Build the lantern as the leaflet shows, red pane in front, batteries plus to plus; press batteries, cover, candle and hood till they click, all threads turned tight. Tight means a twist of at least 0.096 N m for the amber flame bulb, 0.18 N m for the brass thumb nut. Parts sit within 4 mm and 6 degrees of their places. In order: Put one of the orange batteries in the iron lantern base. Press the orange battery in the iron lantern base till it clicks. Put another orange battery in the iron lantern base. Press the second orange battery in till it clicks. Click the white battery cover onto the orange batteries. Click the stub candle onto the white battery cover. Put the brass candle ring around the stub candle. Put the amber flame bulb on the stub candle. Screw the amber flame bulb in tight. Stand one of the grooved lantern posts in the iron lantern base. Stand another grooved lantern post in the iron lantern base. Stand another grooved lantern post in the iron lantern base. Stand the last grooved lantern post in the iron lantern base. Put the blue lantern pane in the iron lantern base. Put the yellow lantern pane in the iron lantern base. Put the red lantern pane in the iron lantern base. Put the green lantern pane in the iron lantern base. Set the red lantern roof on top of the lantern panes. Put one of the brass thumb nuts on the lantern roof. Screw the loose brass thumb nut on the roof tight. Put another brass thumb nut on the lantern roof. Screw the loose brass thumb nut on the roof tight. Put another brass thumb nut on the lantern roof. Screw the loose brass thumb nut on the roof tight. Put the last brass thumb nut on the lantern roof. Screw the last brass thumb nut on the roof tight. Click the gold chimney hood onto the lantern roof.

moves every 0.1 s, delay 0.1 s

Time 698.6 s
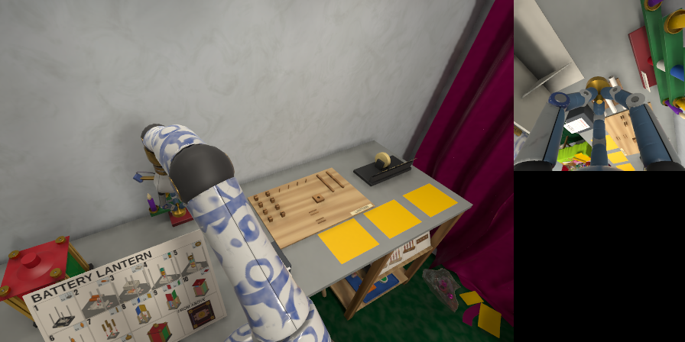C540 R431648385500600501548499588008t500488646i510505646m489506646e477565321

R454483482500495500500i488494493m512493493
R453483482499496500500
R459486485499496500500t500509495i487493492m514492492
R471491489500497500500t500511494i485493491m515491490
R484495494i484492491m516491490
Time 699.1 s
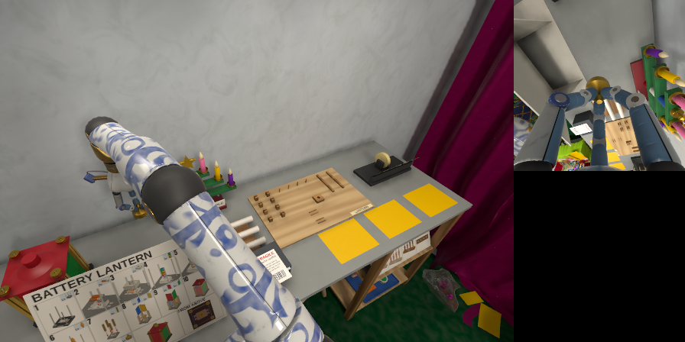C540 R409639376500600500541500591008t500488646i510505646m489506646e468573320

R494498497500499501500t500509495i487494492m514492492
Rt500507496i489495494m511494493
hold
hold
Rm511494494 B500501500
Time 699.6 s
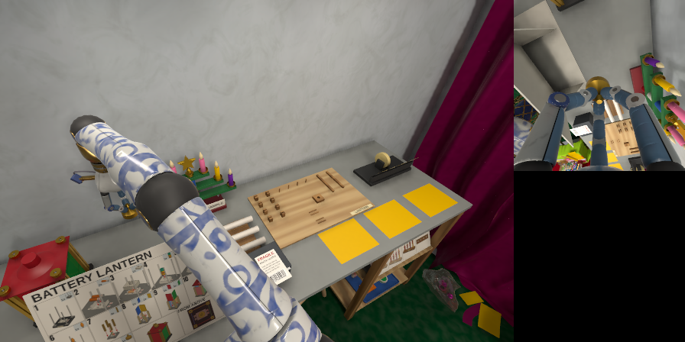C540 R405638374500600500539500592008t500488646i510505646m489506646e465576320

B500506500
B500514500
B499522501
B499529501
B499535501
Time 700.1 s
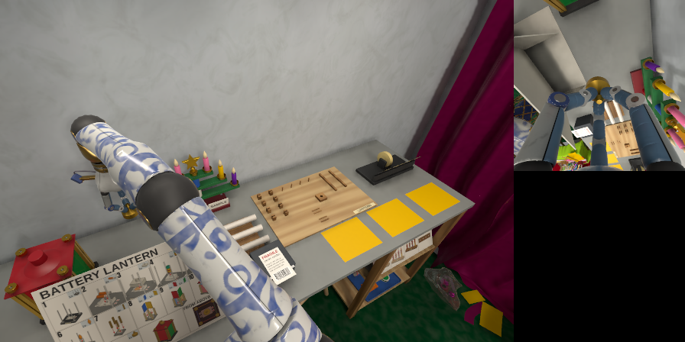C540 R405638374500600500539500592008t500488646i510505646m488506646e465576319

R499501500 B499540501
B499544501
B499547501
B499549501
B499550501
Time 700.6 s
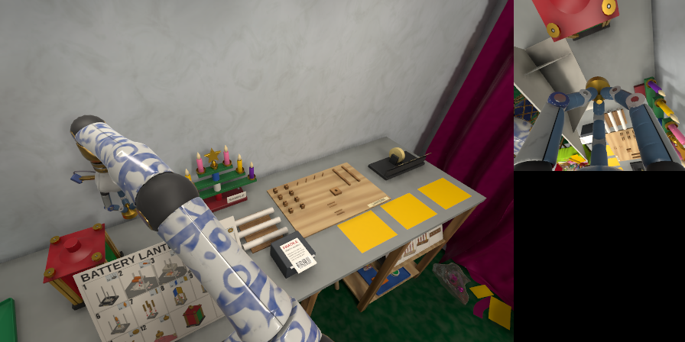C540 R405638374500600500539500592008t500488646i510505646m488506646e465576320

B499549501
B499547501
B499544500
B499540500
B499534501
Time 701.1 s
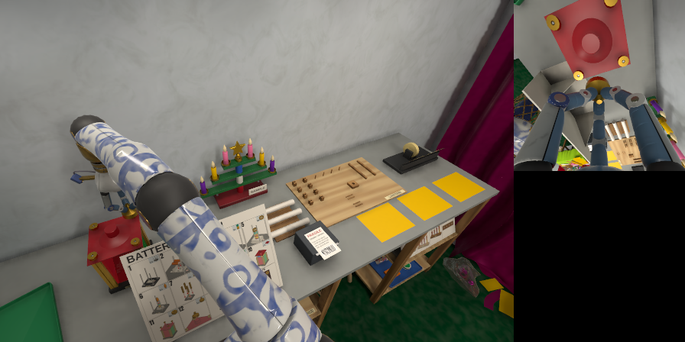C540 R405638374500600500539500592008t500488646i510505646m488506646e464576319

B499528501
B500521501
B500514500
hold
hold
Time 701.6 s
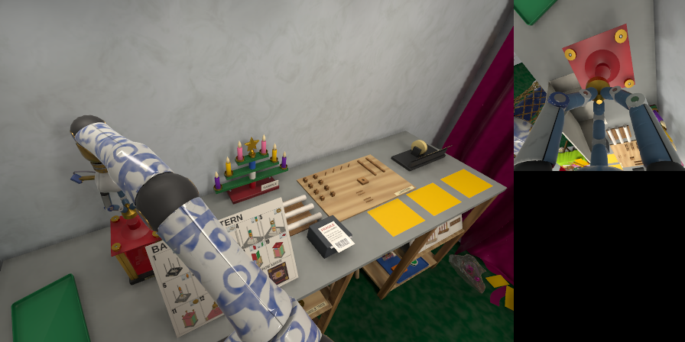C540 R405638374500600500539500592008t500488646i510505646m488506646e465576320

hold
hold
hold
hold
R495515504504500499500
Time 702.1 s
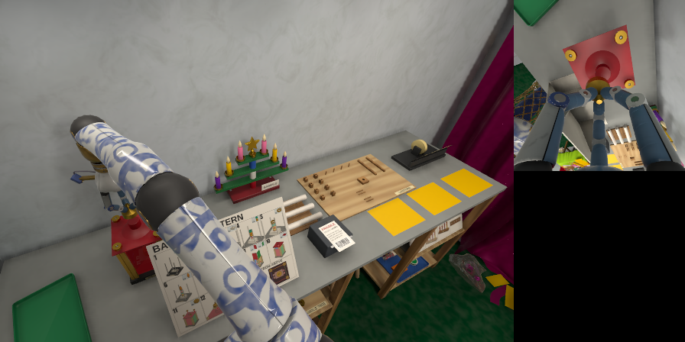C540 R405638374500600500539500592008t500488646i510505646m488506646e465576320

R490528507507500499500
R492523505505500499500t500508496i489494494m513494493
Rt500509496i487493493m514493492
Rt500508496i489494494m513494493
Rt500508497m512494494
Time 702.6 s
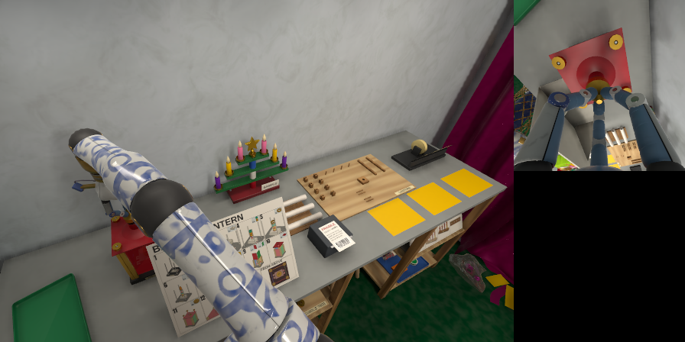C540 R402645376501600506539494592008t500488646i510505646m489506646e462579319

Ri490495494
R500501500
hold
hold
R500503500
